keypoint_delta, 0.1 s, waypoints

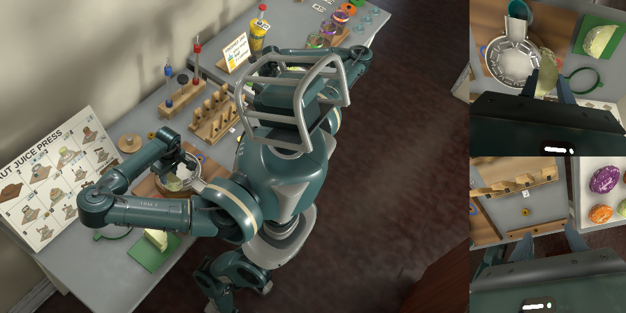R 235 1192 1091, 1 100 1, 60 -1 80, 64. L -87 1217 736, -1 100 0, -64 -1 -77, 35. Base. Camera 1395, 9 82 56, 99 -11 0

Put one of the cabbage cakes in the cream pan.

R500501500499499500499500500 L513511552502500508498498499 B500500500
